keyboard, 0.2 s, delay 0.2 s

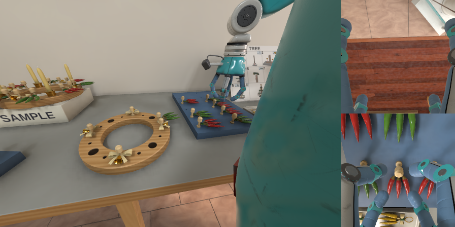R 190 139 382, 0 100 -1, 55 1 83, 40, tips 0 -26 123, 26 0 123, 0 27 123, -26 0 123. L -390 -102 -230, 0 100 0, 61 0 80, 126, tips 0 73 123, 73 0 123, 0 -73 123, -73 0 123. Base. Head -53 29. Camera 237, 0 48 88, 100 0 0

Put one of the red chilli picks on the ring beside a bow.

-
